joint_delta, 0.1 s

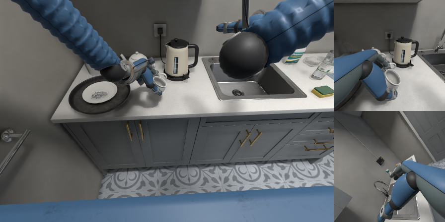R joints 141 28 45 141 55 108 42, 626 -310 423, 97 -3 -25, -3 -100 0, 154, tips 26 -17 196, 37 167 199, 7 168 200, -22 168 194. L joints 130 2 21 111 9 31 14, 735 16 122, 18 -48 -86, -98 -19 -9, 78, tips 27 -21 198, 42 -124 200, 11 -125 199, -18 -69 90. Torso joints 350. Camera 100 -6 603, 68 -4 -73, -5 -100 0

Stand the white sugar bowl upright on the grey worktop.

R499499500499500500500500 L426524563478500580557485t502472496i499514497m500515497r500500500
